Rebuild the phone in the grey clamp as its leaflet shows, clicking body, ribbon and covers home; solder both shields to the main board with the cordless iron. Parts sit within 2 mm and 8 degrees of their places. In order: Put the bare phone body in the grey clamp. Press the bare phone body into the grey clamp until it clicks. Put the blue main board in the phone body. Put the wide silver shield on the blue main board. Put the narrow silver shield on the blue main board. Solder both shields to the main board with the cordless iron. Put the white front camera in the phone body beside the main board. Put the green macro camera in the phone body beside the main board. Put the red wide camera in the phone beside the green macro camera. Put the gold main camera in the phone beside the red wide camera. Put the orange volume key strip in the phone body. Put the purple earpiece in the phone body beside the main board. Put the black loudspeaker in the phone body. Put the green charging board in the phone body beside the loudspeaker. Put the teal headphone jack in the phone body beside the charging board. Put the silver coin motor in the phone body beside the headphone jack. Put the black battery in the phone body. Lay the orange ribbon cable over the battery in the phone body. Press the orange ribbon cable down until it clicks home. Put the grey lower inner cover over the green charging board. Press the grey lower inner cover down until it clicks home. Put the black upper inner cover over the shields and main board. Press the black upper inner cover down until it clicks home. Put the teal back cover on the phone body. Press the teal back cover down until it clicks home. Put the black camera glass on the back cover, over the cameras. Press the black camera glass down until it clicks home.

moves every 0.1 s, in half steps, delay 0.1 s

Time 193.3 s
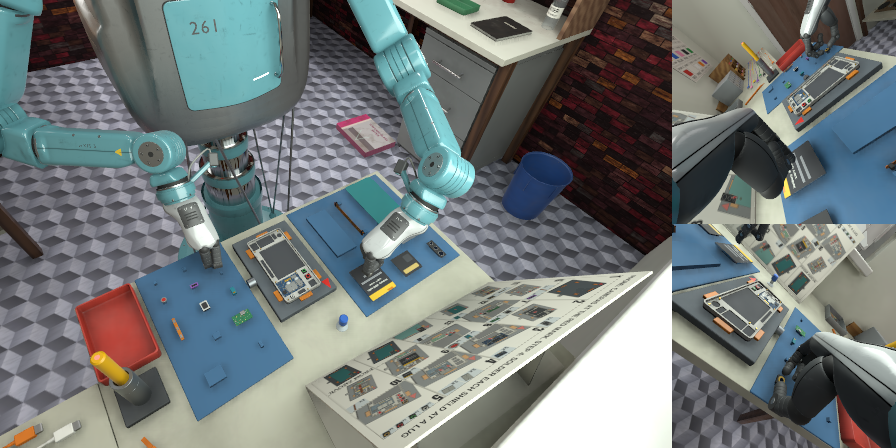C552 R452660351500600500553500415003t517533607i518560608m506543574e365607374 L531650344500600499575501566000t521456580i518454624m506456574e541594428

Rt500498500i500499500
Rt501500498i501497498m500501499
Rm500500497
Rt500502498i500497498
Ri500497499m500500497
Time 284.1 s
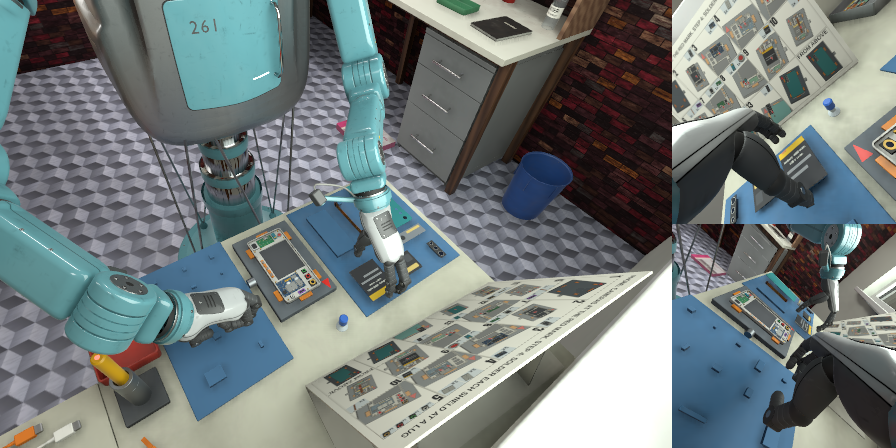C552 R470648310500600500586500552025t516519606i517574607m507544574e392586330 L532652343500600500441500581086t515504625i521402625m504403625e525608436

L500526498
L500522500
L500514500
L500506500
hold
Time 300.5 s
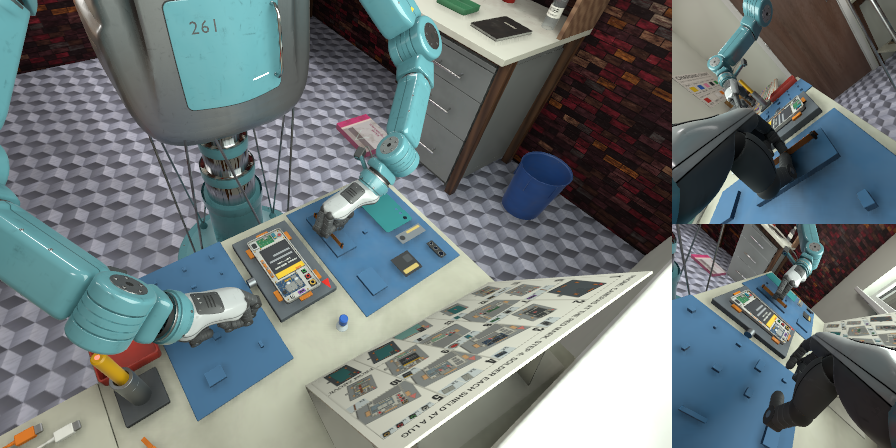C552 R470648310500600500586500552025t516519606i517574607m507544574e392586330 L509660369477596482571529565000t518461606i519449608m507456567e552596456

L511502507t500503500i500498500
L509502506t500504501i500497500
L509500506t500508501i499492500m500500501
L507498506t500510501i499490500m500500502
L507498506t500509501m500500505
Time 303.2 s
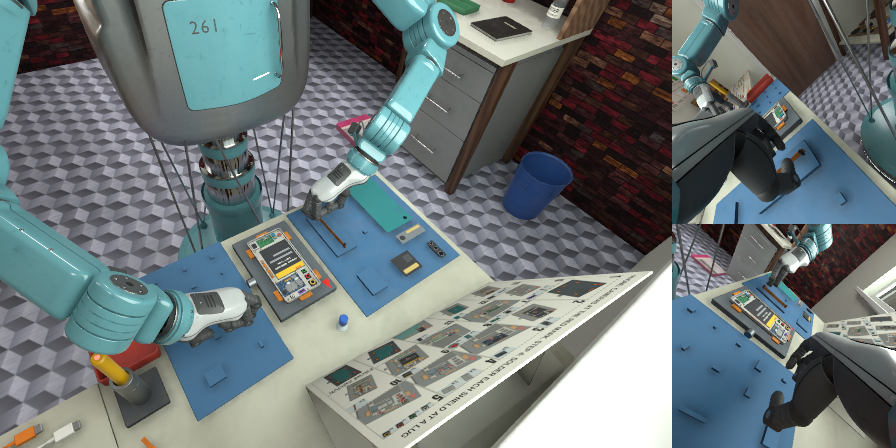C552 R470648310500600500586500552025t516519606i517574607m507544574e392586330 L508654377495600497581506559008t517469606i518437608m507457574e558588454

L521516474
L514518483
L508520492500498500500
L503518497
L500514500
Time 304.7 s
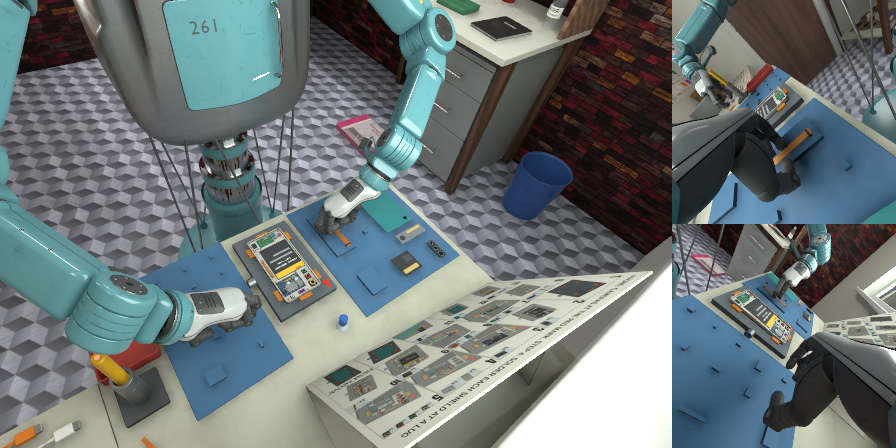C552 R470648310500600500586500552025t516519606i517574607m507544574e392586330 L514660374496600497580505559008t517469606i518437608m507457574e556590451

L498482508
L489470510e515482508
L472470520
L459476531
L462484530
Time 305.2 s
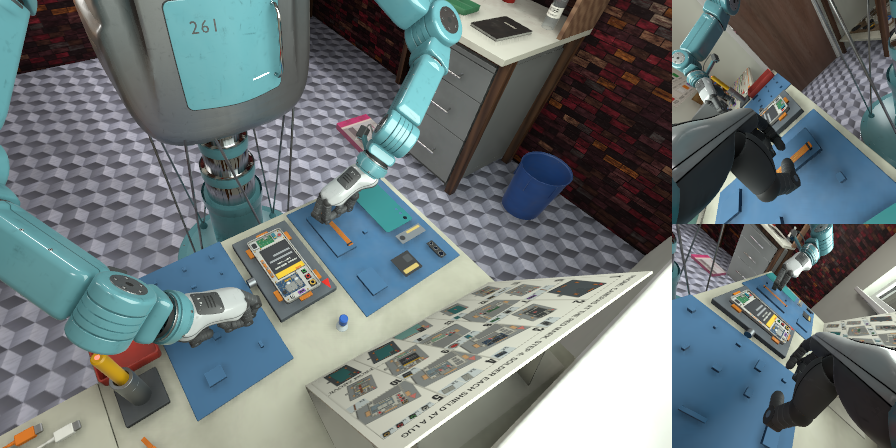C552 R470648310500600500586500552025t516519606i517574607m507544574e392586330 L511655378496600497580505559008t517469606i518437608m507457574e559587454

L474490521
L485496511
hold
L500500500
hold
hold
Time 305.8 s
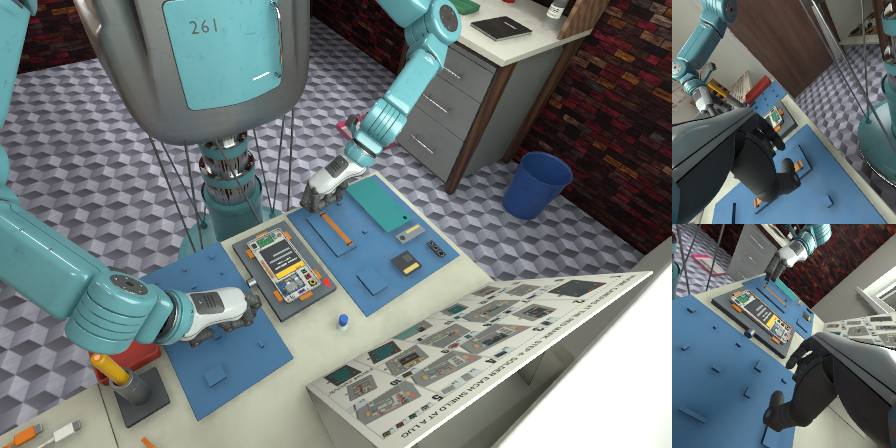C552 R470648310500600500586500552025t516519606i517574607m507544574e392586330 L506653382496600497580505559008t517469606i518437608m507457574e559587457

hold
hold
L502512500500498500500
L501524502
L501530502500498500500
L502530500500498500500
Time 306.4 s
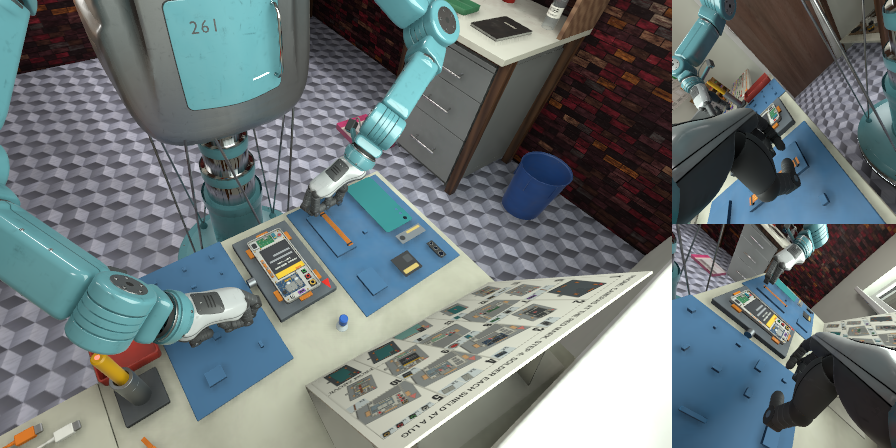C552 R470648310500600500586500552025t516519606i517574607m507544574e392586330 L507656382496600497580505560008t517469606i518437608m507457574e559588457

L500524500
L500514500
L502506500
hold
hold
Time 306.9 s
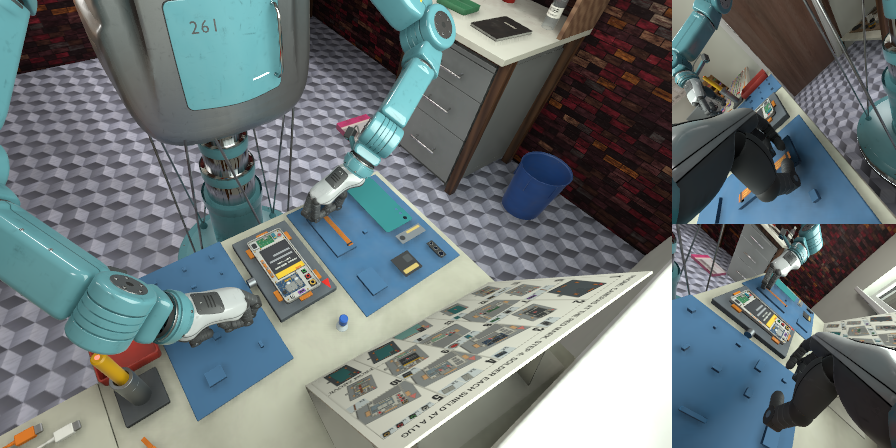C552 R470648310500600500586500552025t516519606i517574607m507544574e392586330 L507660382496600497579505561008t517469606i518437608m507457574e557590457

Lt500498500i500503500
Lt500496500i500505500
hold
Lt500497500i500505500
Lt500498500i500505500
Lt500499500i500503500
L500502500t500501499i500502498
Lt501499498i501503497m500500497
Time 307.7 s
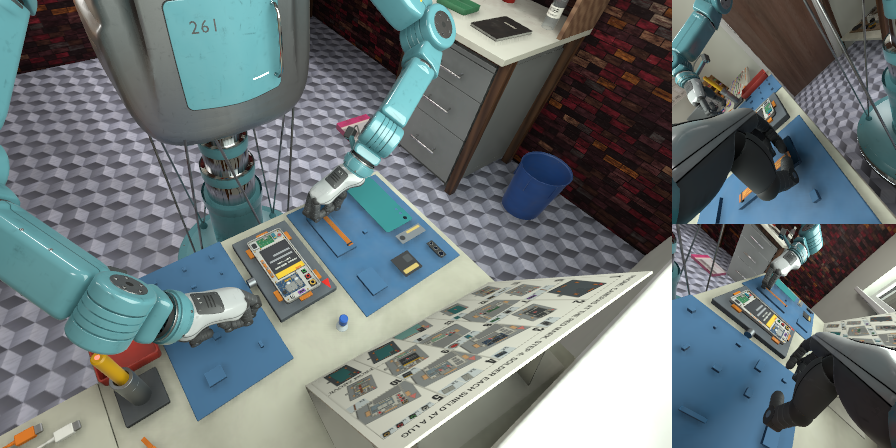C552 R470648310500600500586500552025t516519606i517574607m507544574e392586330 L507660382496600497579505561001t517466607i518443609m507457574e557590457

hold
Lt501496499i501504499m500500497
Lm500500497
L500496500t500497499m500500497
L500490502m500500497
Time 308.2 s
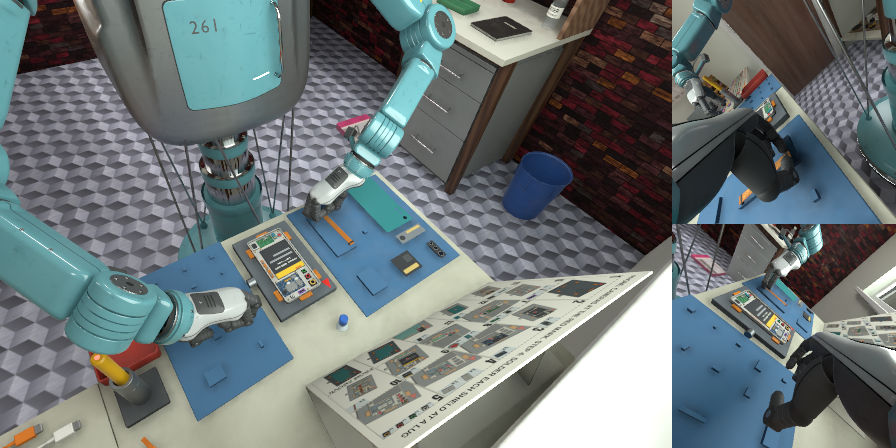C552 R470648310500600500586500552025t516519606i517574607m507544574e392586330 L507660382496600497579505561002t518466606i519443608m507456570e557590457

L500484500
L500482500m500500497
L500482498
L500484498
L500490500
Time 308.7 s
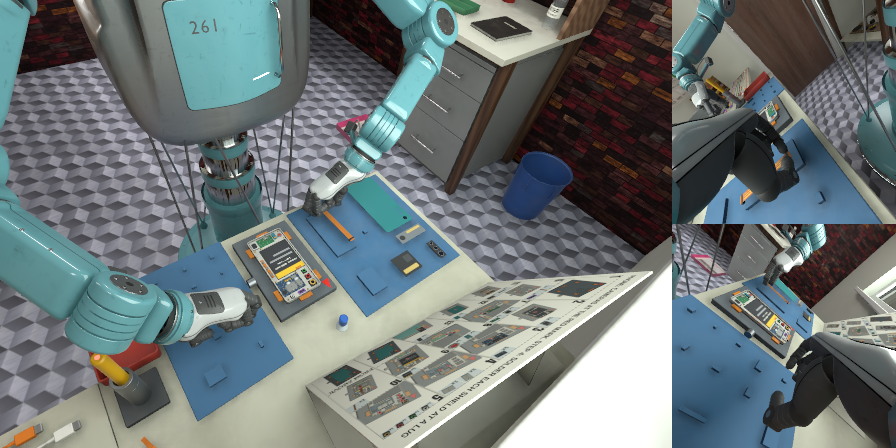C552 R470648310500600500586500552025t516519606i517574607m507544574e392586330 L507657382496600497579505561002t518466607i519443608m507456566e558589457

hold
hold
hold
L493492494
L482484488
L467488474500502500500
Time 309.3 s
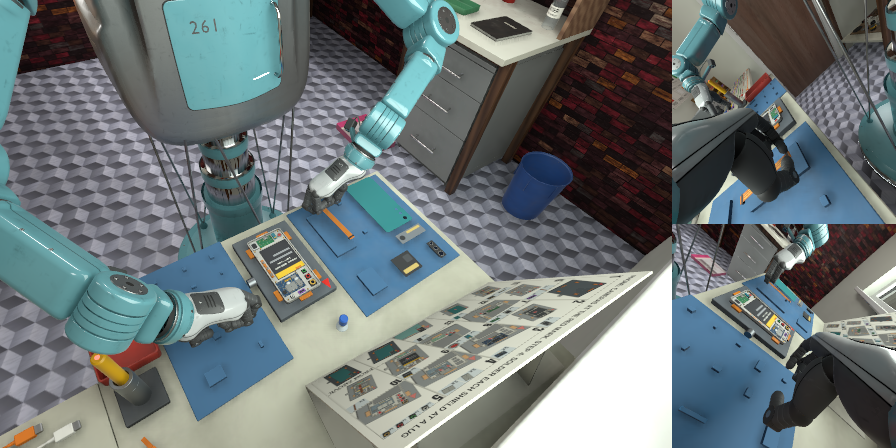C552 R470648310500600500586500552025t516519606i517574607m507544574e392586330 L506654381496600497579505561002t518466607i519443608m507456565e559588457

L454494462500504500500
R500500500 L442498451500504500500
L435500445500504500500
L433500445500504500500
L435500445498504500500
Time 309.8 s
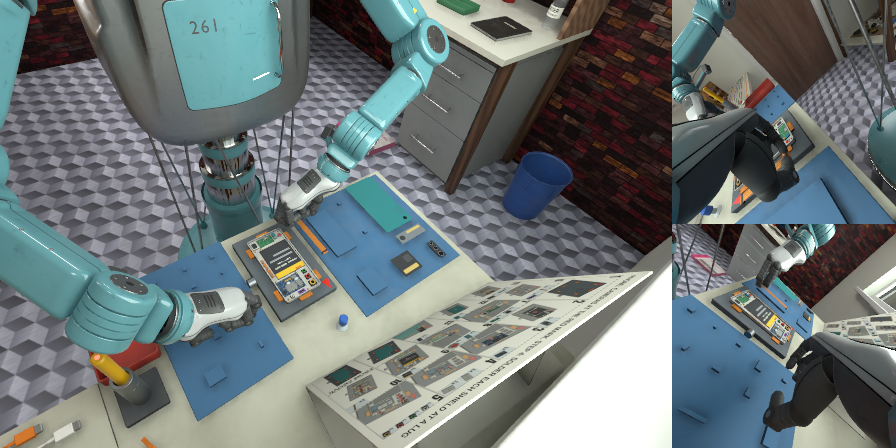C552 R470648310500600500586500552025t516519606i517574607m507544574e392586330 L492653369496600498581505558002t518466607i519443608m507456565e552593444

L442500451498504500500
L450500459
L462508468
L474516479
L486518490
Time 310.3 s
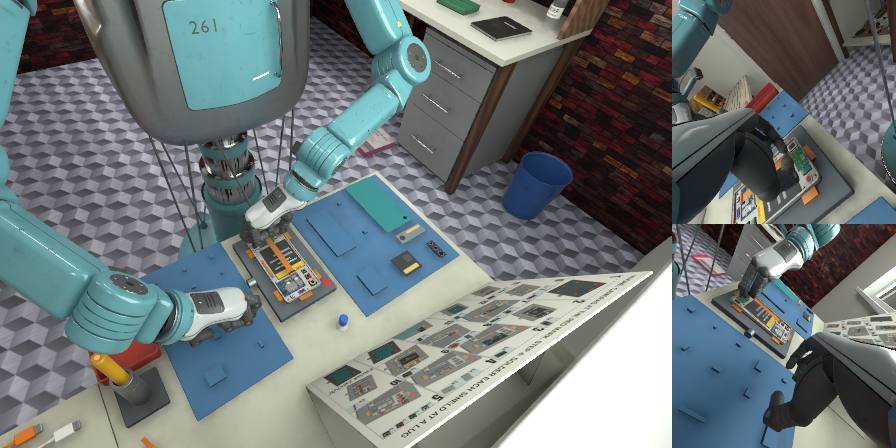C552 R470648310500600500586500552025t516519606i517574607m507544574e392586330 L478654358496600497582505556002t518466607i519443608m507456565e541596430

L497516497
L500510500
hold
hold
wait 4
L502504500500502500500
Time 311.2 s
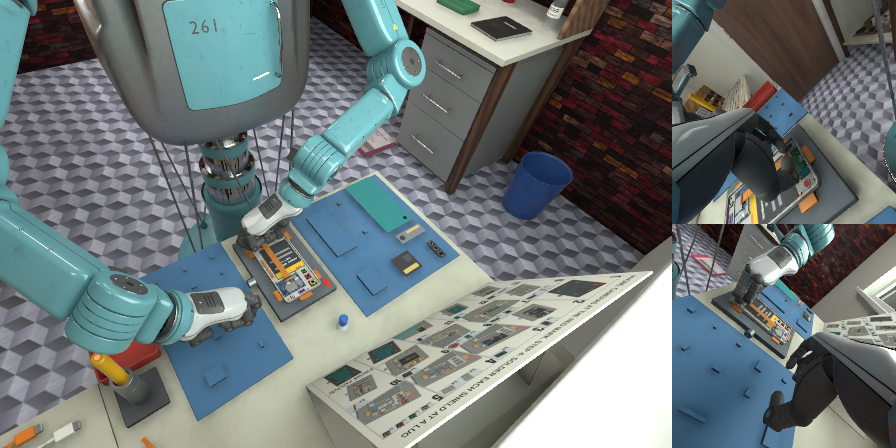C552 R470648310500600500586500552025t516519606i517574607m507544574e392586330 L477657357496600497582505556002t518466607i519443608m507456565e539597429

L501506502500504500500e505494495
hold
hold
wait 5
Lt500498499i500502499
Lt501500500i500501500
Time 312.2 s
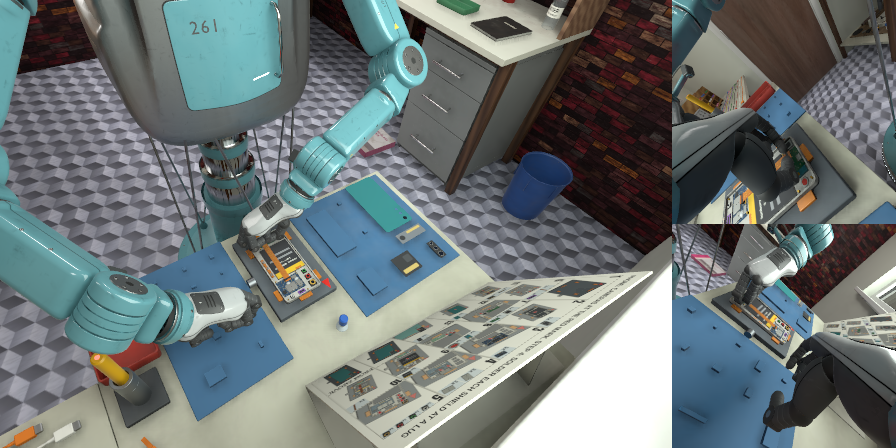C552 R470648310500600500586500552025t516519606i517574607m507544574e392586330 L477658358496600497583505555002t518466607i519443608m507456565e539596429

Lt500501500i500499500
Lt500502500i500498500
Lt500503500i500497500
Lt500501500i500496500m500500504
Li499497500m500500506
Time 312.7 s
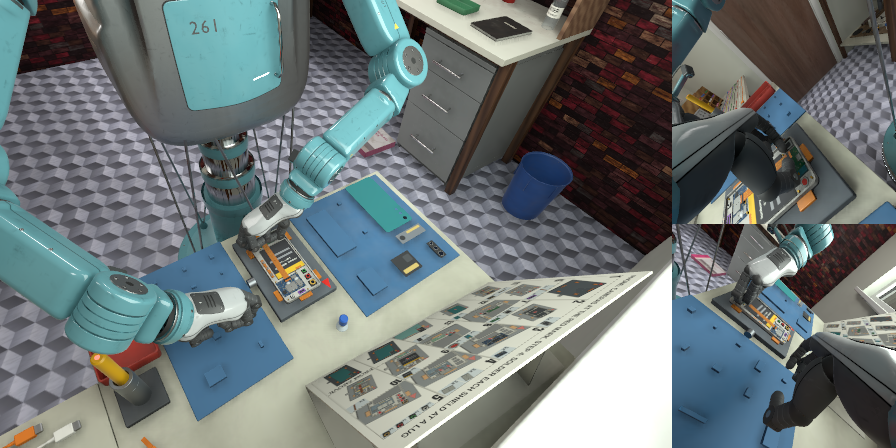C552 R470648310500600500586500552025t516519606i517574607m507544574e392586330 L477658358496600497583505555005t518469606i519441609m507456565e539596429

Lt499499500i499498499m500500506
L500498500m499500505
L500496500
L506496491t500495500i501505500m500500503
L515498479
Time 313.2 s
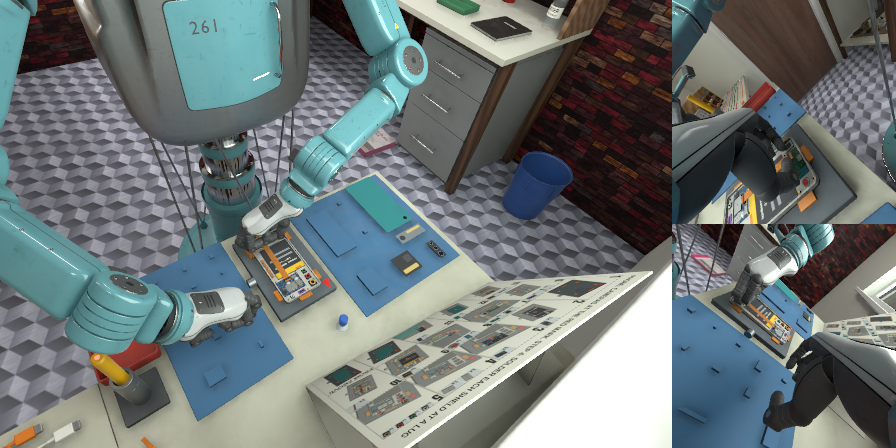C552 R470648310500600500586500552025t516519606i517574607m507544574e392586330 L477657358496600497583505555005t517468607i518438608m506457573e539596429

L522498468
L527500463t500498500i500505500
L527500465i500505500
L519500474t500499500i500505500
L510500484t500498500
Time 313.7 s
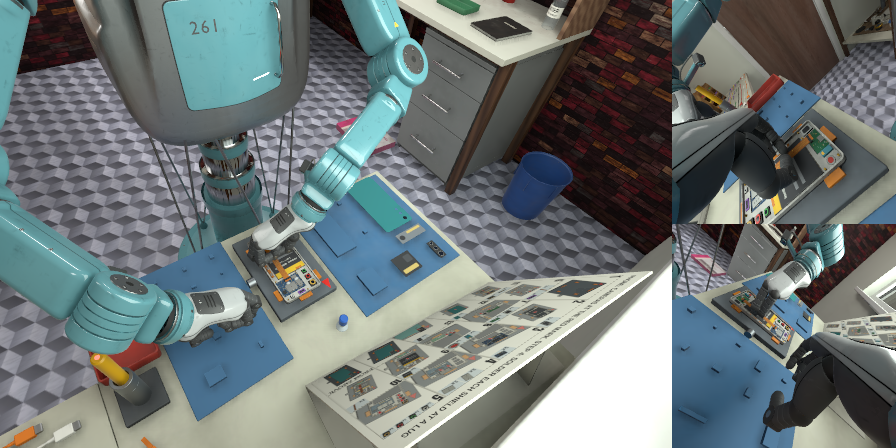C552 R470648310500600500586500552025t516519606i517574607m507544574e392586330 L484657349496600497583505555000t518463607i519446608m507457574e538594424

L506500493500500500500t500496500
Lt500496500
Lt500498499
Lt501498498i501504498m500500499
Lt501497497i501505497m500500497
hold
Lm500500497
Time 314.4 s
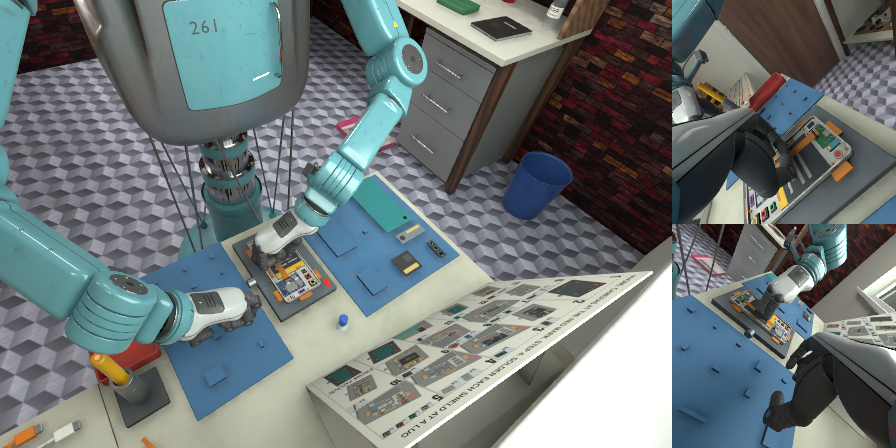C552 R470648310500600500586500552025t516519606i517574607m507544574e392586330 L485657348496600497583505555000t518460606i519449608m507457573e538593423

Lm500500497
Lm500500497
Lm500500497
L500502500m500500497
L500506500m500500497
L500508500m500500497
L500508500m500499498
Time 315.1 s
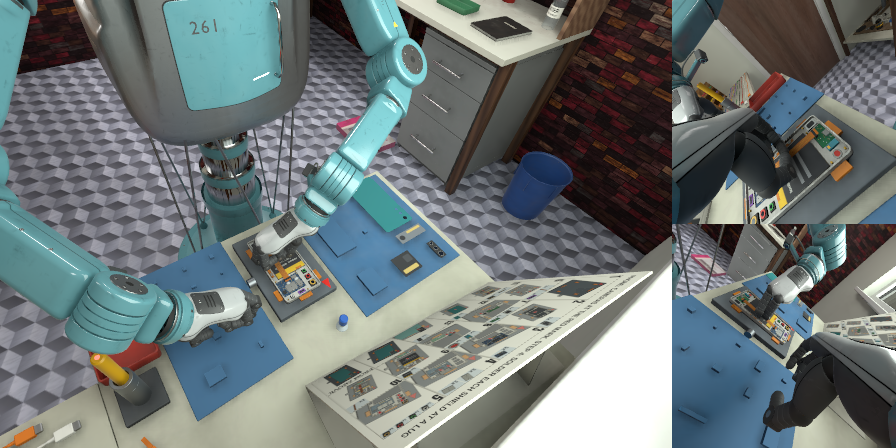C552 R470648310500600500586500552025t516519606i517574607m507544574e392586330 L485658348496600497583505555000t518460606i519449607m507457567e537594423

L500508500
hold
hold
hold
L505488503
L513474507500498500500
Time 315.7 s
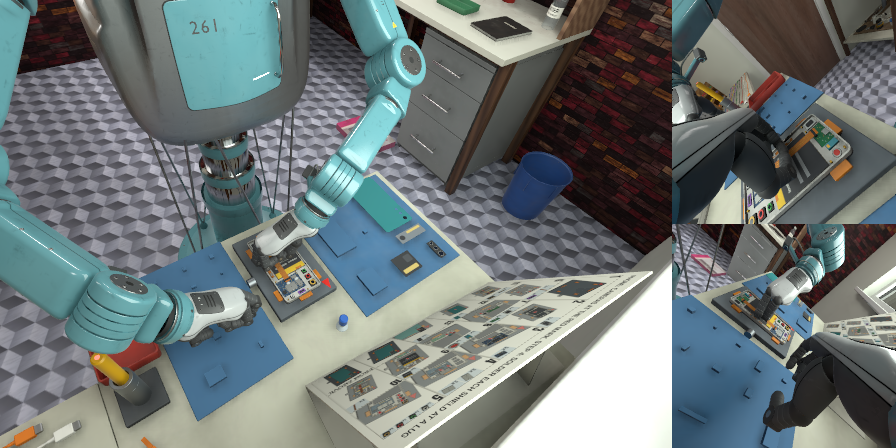C552 R470648310500600500586500552025t516519606i517574607m507544574e392586330 L485658348495600497583505555000t518461605i519450607m507456565e537594423

L529474509500484500500
L544486515502470500500t500497499
L551494520502464500500t500501500i500498500m499500502
L553498521502462500500t499507501i498489501m499501505
L553498519502462499500t499512500i498484500m500503506
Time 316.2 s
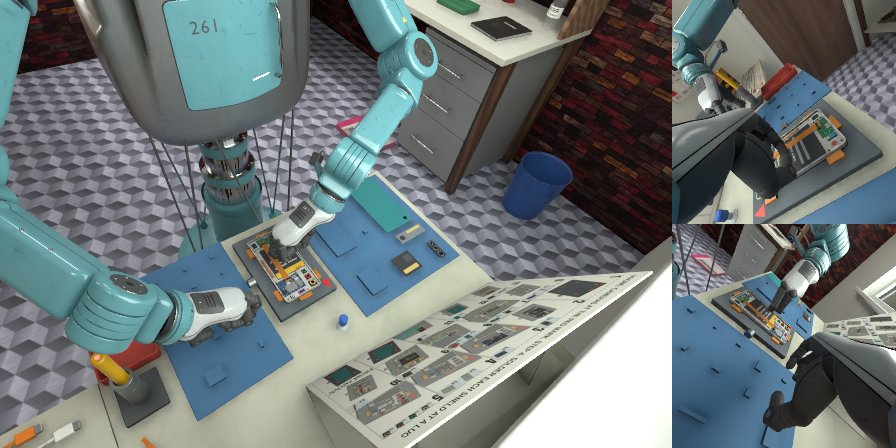C552 R470648310500600500586500552025t516519606i517574607m507544574e392586330 L493654351496600497572505569000t518461606i519449607m507456565e545593430

L553498519500462498500t500512501i498485500m500500507
L553500519500462500500t500509502i499491500
L553500519502462500500t500504500m500499503
L553498519502462499500
L553498519502462499500m500500501
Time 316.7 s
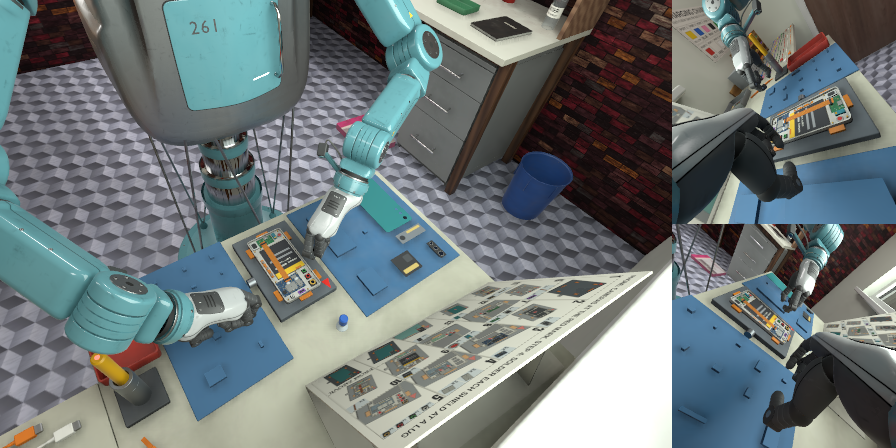C552 R470648310500600500586500552025t516519606i517574607m507544574e392586330 L507653356497600497543504590015t517474607i517432608m506456573e549595444

L551500519500462500500
L553500519500462500500
L553500521502464499500
L553498519502464499500
L553500519502462499500
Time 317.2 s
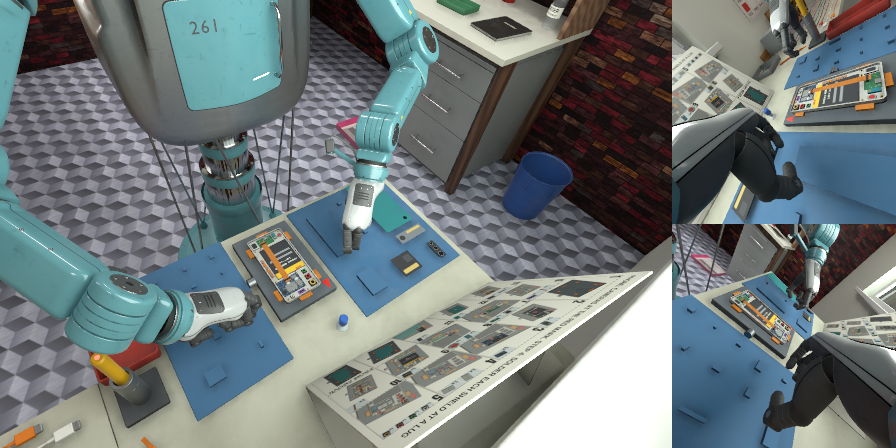C552 R470648310500600500586500552025t516519606i517574607m507544574e392586330 L522653362498600498510502599015t517474606i517432608m506456574e550597454

L551500519500462500500
L553500519500462500500e501500523
L553498519502462499500
L551498519502462499500
L551502519502462499500
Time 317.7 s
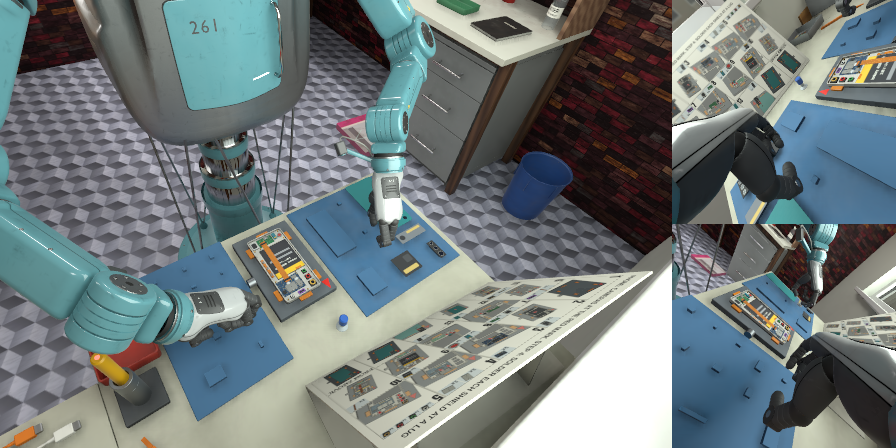C552 R470648310500600500586500552025t516519606i517574607m507544574e392586330 L536652367499600499474501597015t517474606i517432608m506456574e550598461

L553502519502462499500
L553502519500464498500
L553504521500472500500
L551502519500482500500
L542502514500490500500
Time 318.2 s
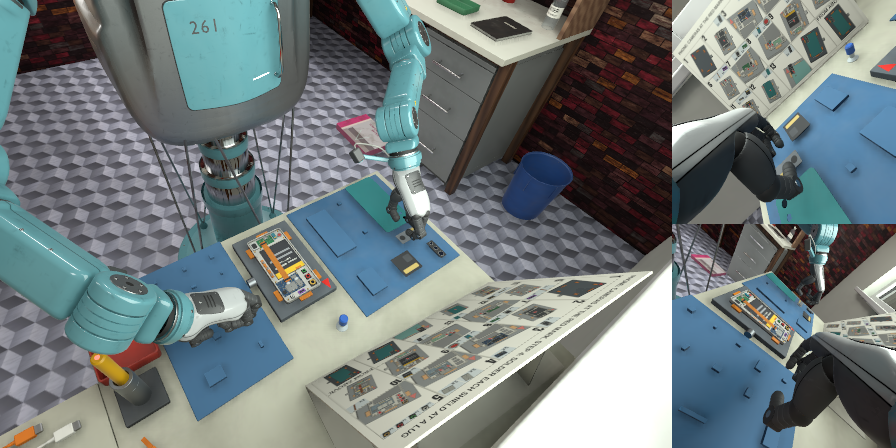C552 R470648310500600500586500552025t516519606i517574607m507544574e392586330 L550653372500600500445500583015t517474606i517432608m506456574e549599465

L528502511
L515500506
hold
hold
hold
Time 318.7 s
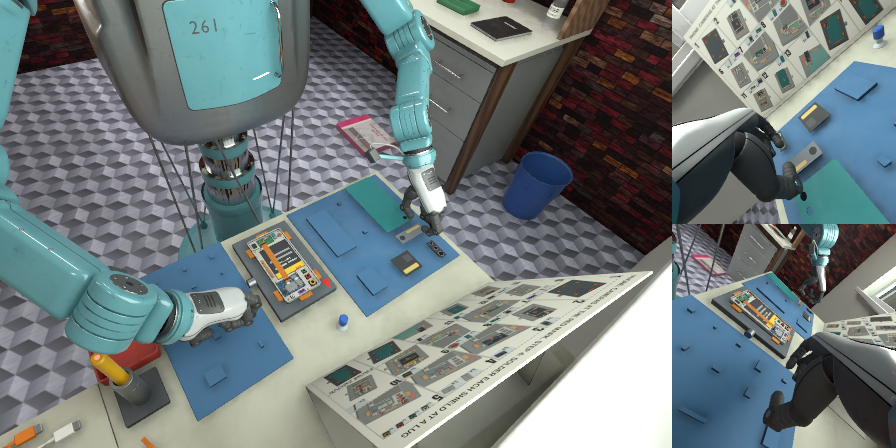C552 R470648310500600500586500552025t516519606i517574607m507544574e392586330 L557653374500600500441500581015t517474606i517432608m506456574e550598467

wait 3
L496514499
L494526499502500500500
L494532499
L496530499
L498524500
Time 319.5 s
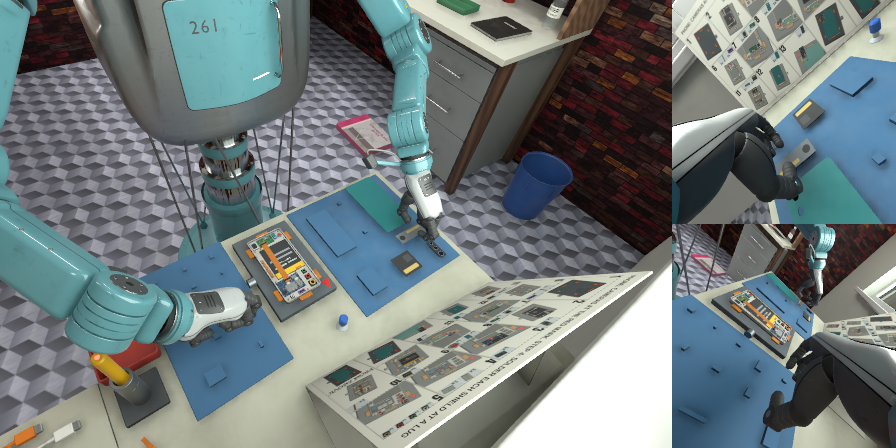C552 R470648310500600500586500552025t516519606i517574607m507544574e392586330 L556657374500600501441499581015t517474606i517432608m506456574e549599466

L500514498
L500508500
hold
hold
Lt500498500i500503500
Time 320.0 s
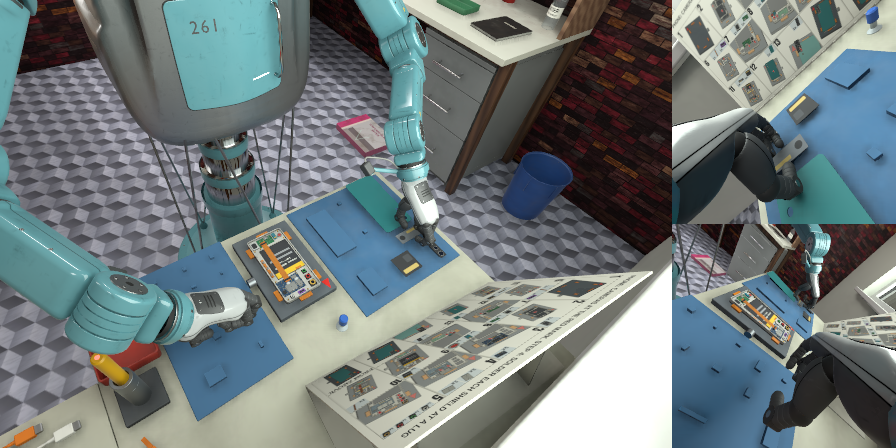C552 R470648310500600500586500552025t516519606i517574607m507544574e392586330 L556661374500600501441499581015t517474606i517432608m506456574e547600466

Lt500495500i500505500
hold
Li501505500
Lt500501500i500501500
Li500502499m500500499
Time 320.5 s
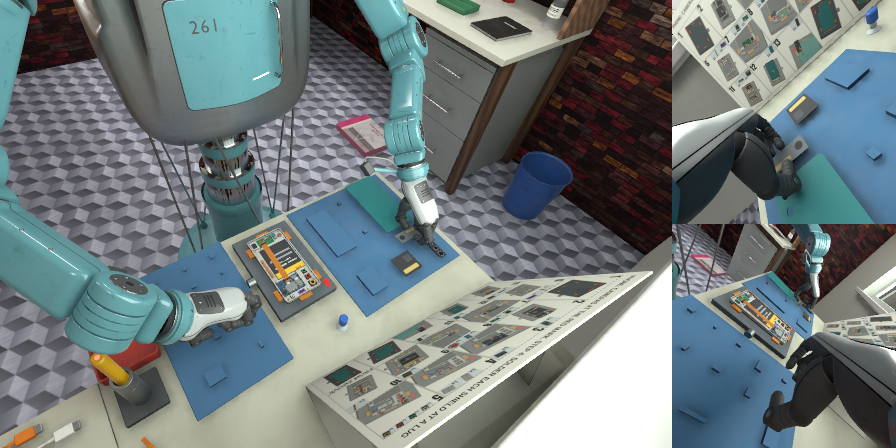C552 R470648310500600500586500552025t516519606i517574607m507544574e392586330 L556661374500600500441499581010t517471606i518436608m506456574e547600466

Lm500500497
Lt500499499i500502499
L500500500m500500497
L500496500m500500497
L500490500i500502500m500500497
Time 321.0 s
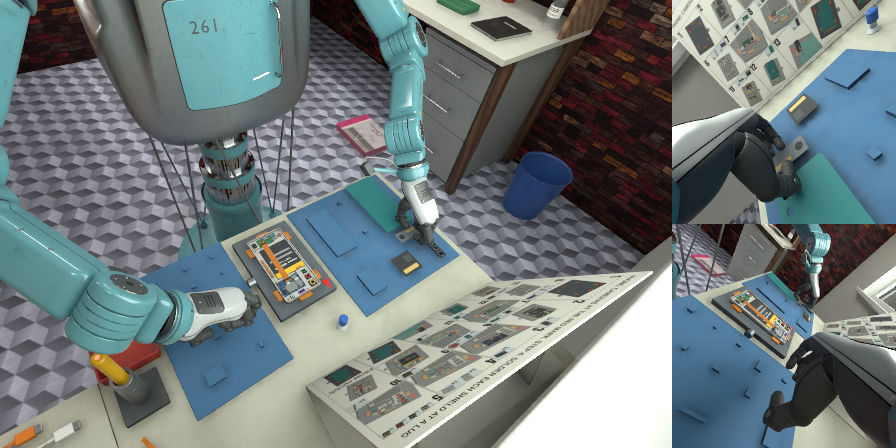C552 R470648310500600500586500552025t516519606i517574607m507544574e392586330 L556661374500600501441499581010t517471606i518437607m506456571e547600466

L502484500
L502480500
L500480498e513490499
L499484498
L500492500
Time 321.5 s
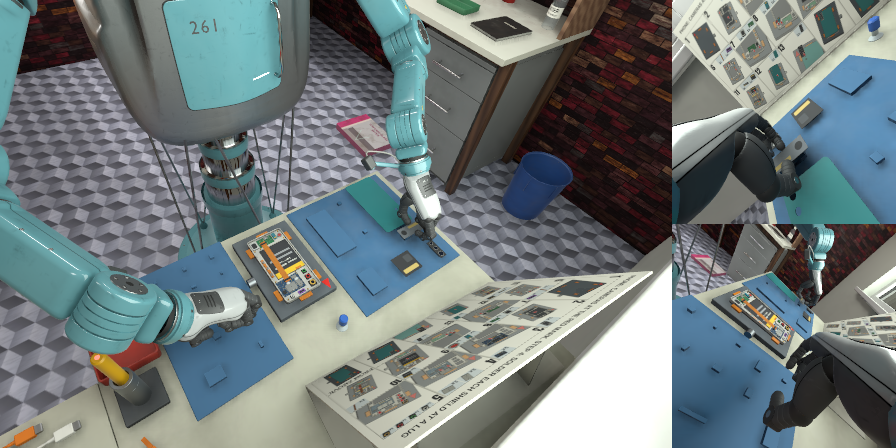C552 R470648310500600500586500552025t516519606i517574607m507544574e392586330 L556657374500600500441500581010t517471606i518437608m506456568e549599466

hold
hold
L500500500
L498498500
L492488498
L482478498500500498500
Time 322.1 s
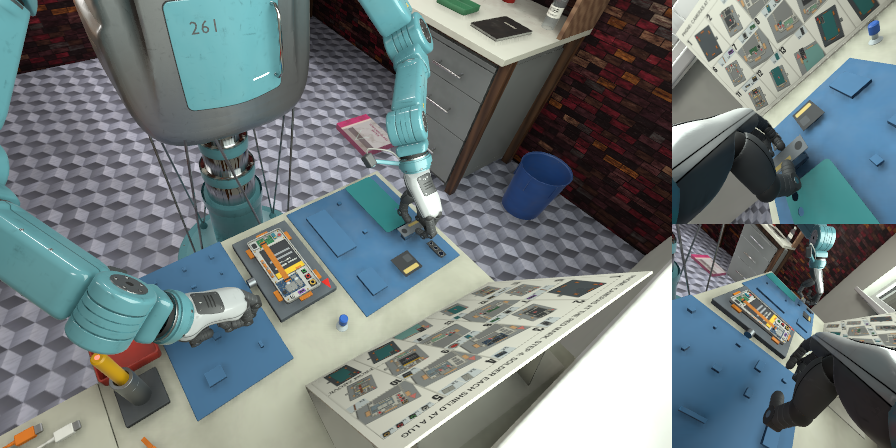C552 R470648310500600500586500552025t516519606i517574607m507544574e392586330 L555656374500600501441499581010t517471606i518437608m506456568e550598466

L456482494
L431494487
L413500485500498498500
L403500483
L399500482502498499500
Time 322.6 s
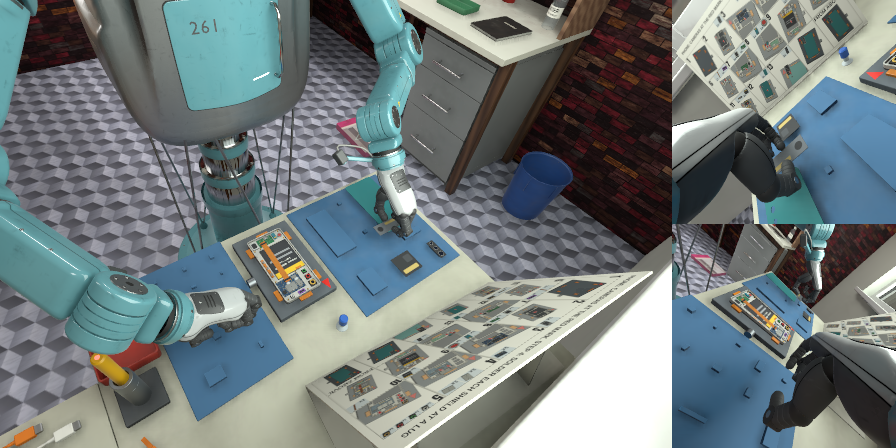C552 R470648310500600500586500552025t516519606i517574607m507544574e392586330 L539653371501600501440500580010t517471606i518437608m506456568e545603463

L399500484502498499500e452528460
L399500484
L401500484500498498500
L401502484502498499500
L399502482
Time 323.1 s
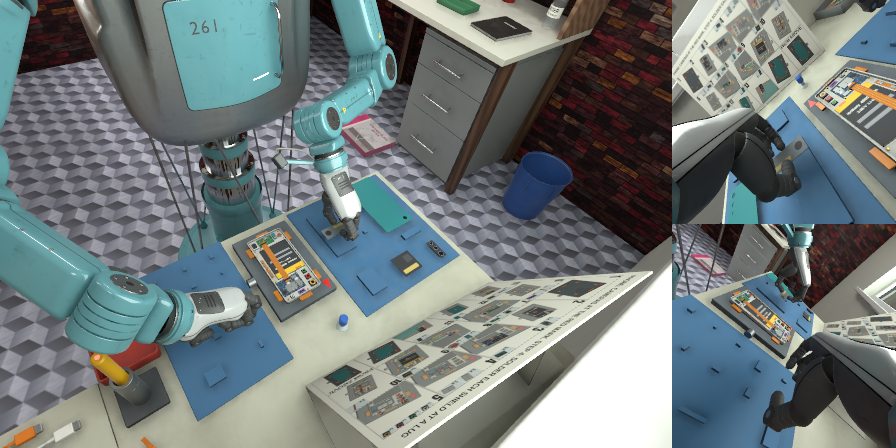C552 R470648310500600500586500552025t516519606i517574607m507544574e392586330 L512653367503600502439500579010t517471606i518437608m506456568e530611452

L399500484500500498500e436512458
L403500485500498498500e438508458
L413500485
L423502487
L439508489
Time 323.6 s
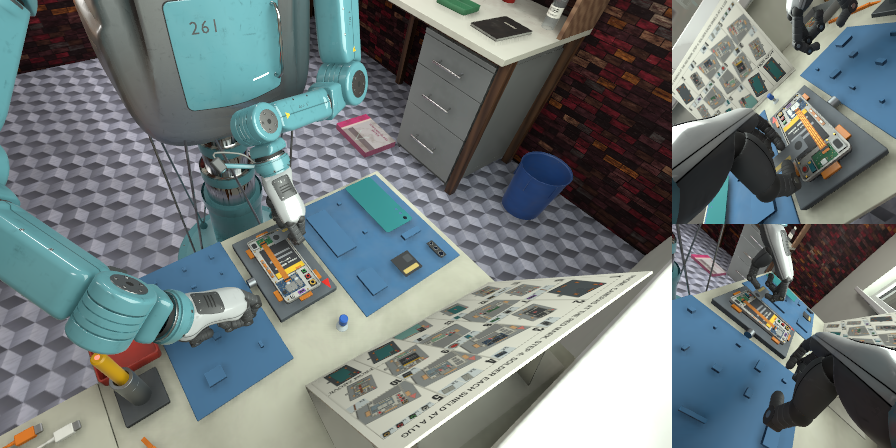C552 R470648310500600500586500552025t516519606i517574607m507544574e392586330 L487653363504600503438500578010t517471606i518437608m506456568e513614442

L456514494t501499500i500502498
L476518496
L492518498
L500512500
hold
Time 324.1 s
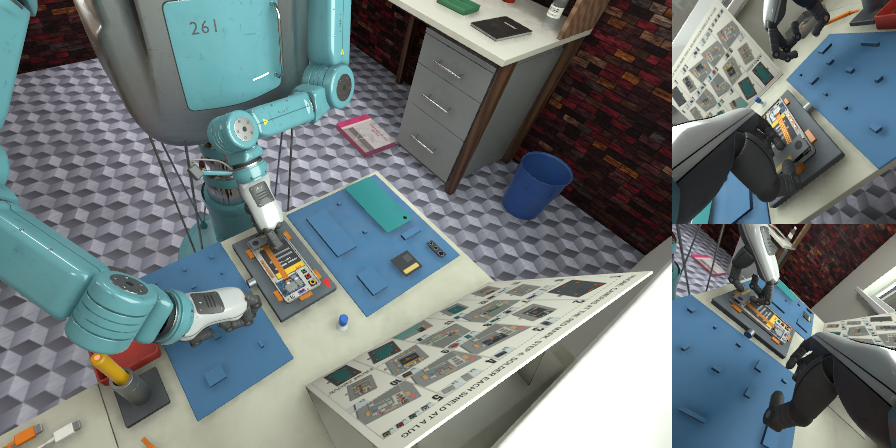C552 R470648310500600500586500552025t516519606i517574607m507544574e392586330 L479657361504600503438500578009t518471606i518437607m506456568e505614439

hold
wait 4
L500502498500504500500
L500506498500506500500
hold
hold
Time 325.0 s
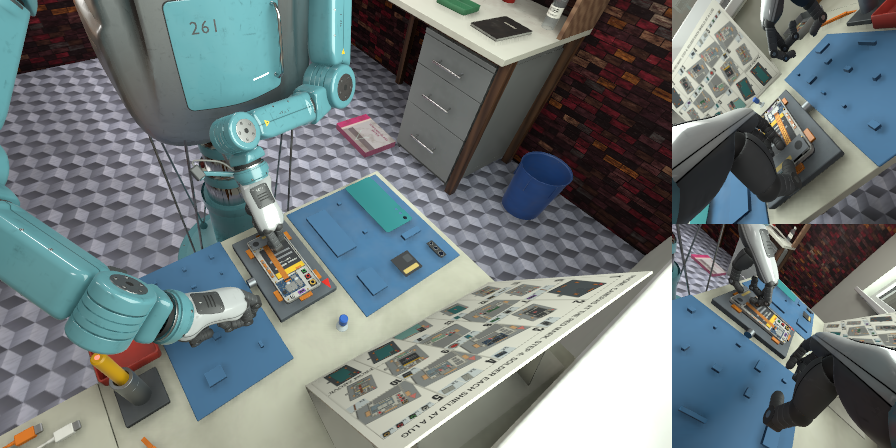C552 R470648310500600500586500552025t516519606i517574607m507544574e392586330 L479658361504600503440500580009t518471606i518437607m506456568e506614439

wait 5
Li500501500
Lt500500501i500501500
Lt500501500i500499500
Lt500502500i500498500
Lt500503500i500497500
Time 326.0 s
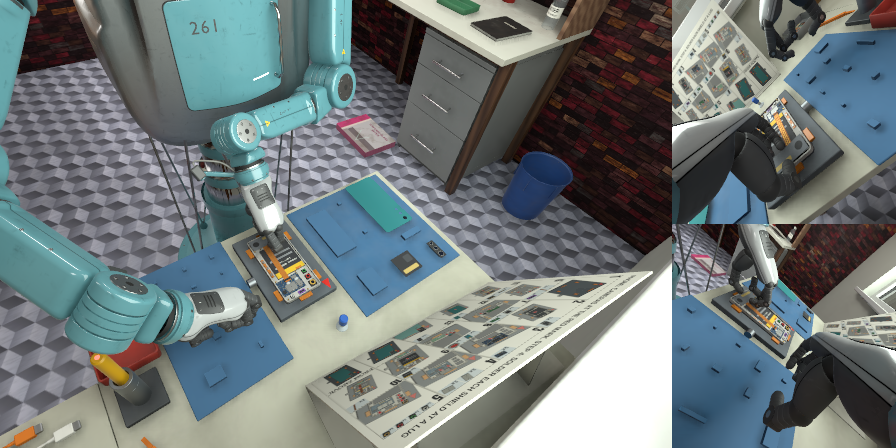C552 R470648310500600500586500552025t516519606i517574607m507544574e392586330 L479658361504600503440500580010t518471607i518437607m506456568e506614439

Lt500504500i500496500
Li499496500
hold
Lm500500502
hold
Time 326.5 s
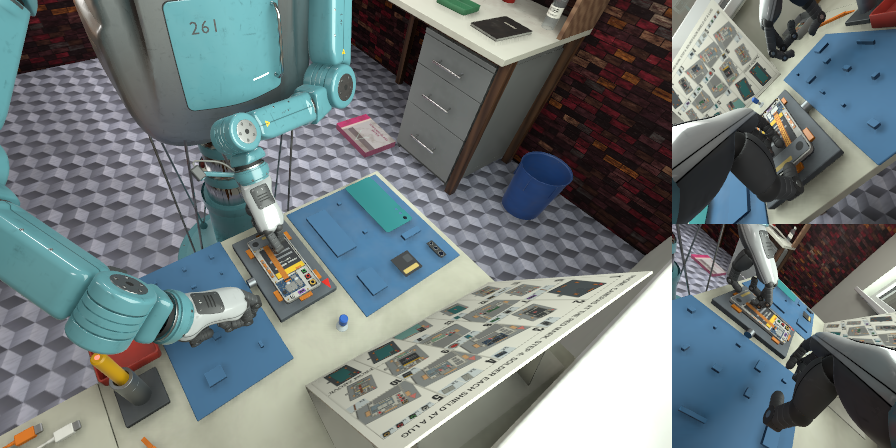C552 R470648310500600500586500552025t516519606i517574607m507544574e392586330 L479658361504600503440500580017t518475606i517431607m506456569e506614439

L500498500t499500500m500500503
L500496500m500500503
L500496500t500495500i501505500m500500504
hold
hold
Li500505500
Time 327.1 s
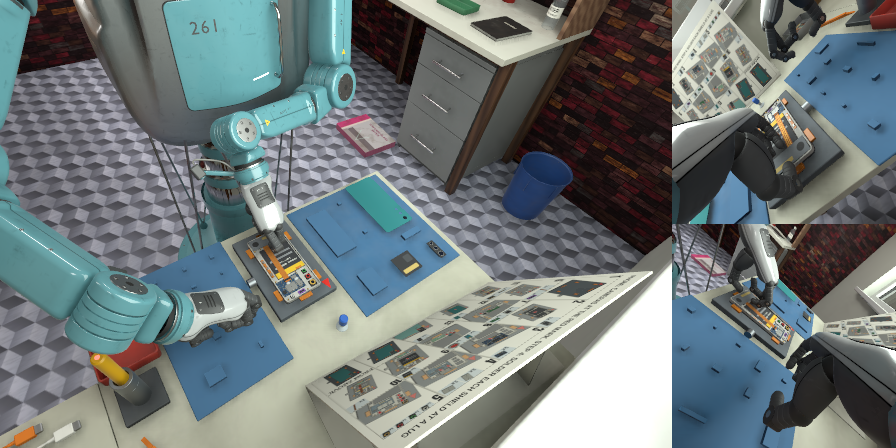C552 R470648310500600500586500552025t516519606i517574607m507544574e392586330 L479657361504600503440500580012t517472607i518435608m506457574e506614439

Lt500498500i500505500
hold
Lt500497500
Lt500497500
Lt500500499
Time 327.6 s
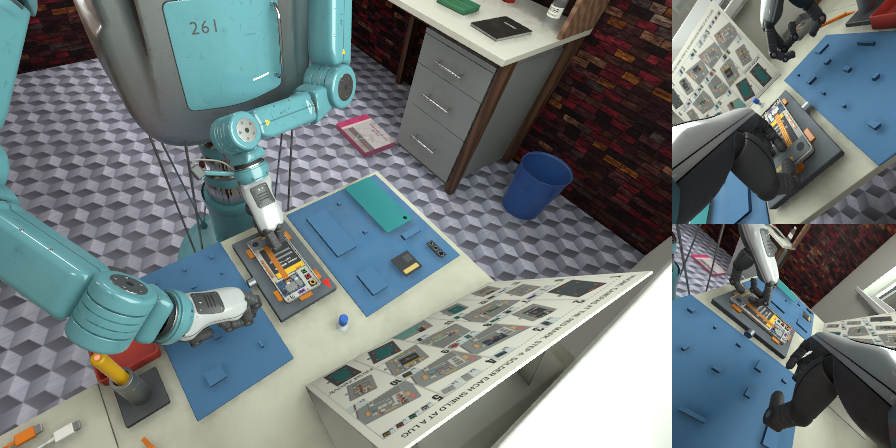C552 R470648310500600500586500552025t516519606i517574607m507544574e392586330 L479657361504600503440500580006t518469607i518440608m506457574e506614439

Lt500500499i500502499m500500498
Lt500499500i500500501m499500500
Lt500499500i500501500m499500500
Lt500498500i500502500m500500498
Lt501500500i500500499m500500501
Lt500499500i500499500
Lm500500502
L500504500
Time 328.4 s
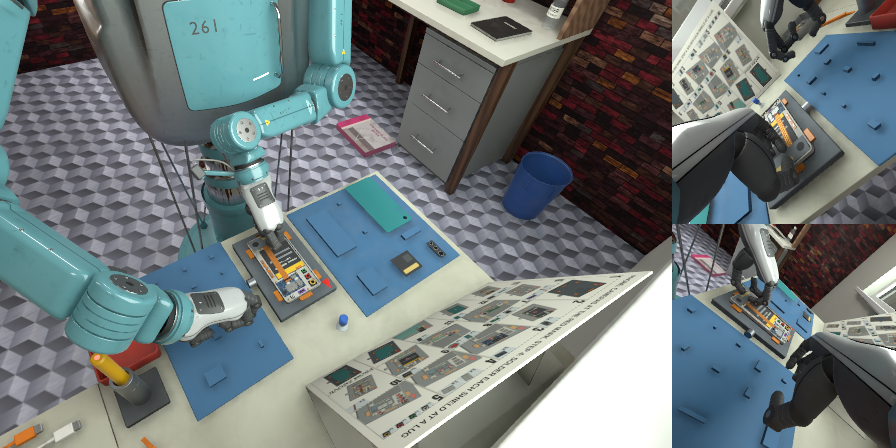C552 R470648310500600500586500552025t516519606i517574607m507544574e392586330 L479657361504600503440500580003t518466606i518441607m506457574e506614439

L500506500
L500508500
hold
hold
Lt500500501
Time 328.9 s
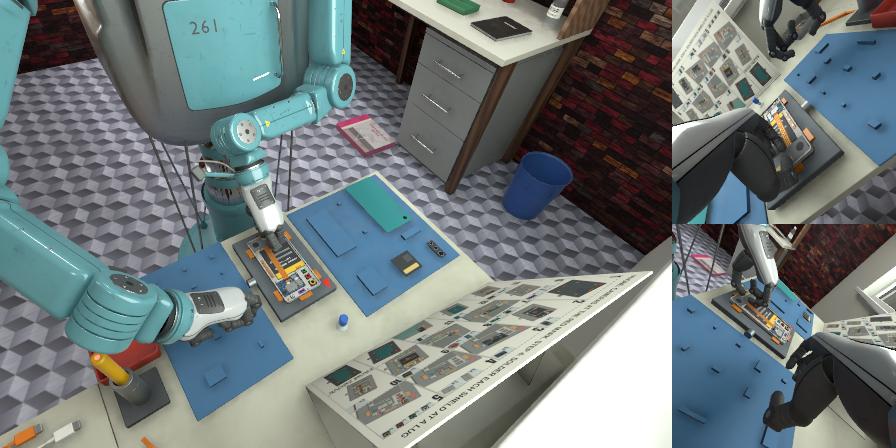C552 R470648310500600500586500552025t516519606i517574607m507544574e392586330 L480658361504600502440500580002t517466606i518441607m506457574e506614439

hold
Li499500502
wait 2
L502490500i499499501
L510478500t501503501i499496501
L540476495t500508501i499491500e533494500
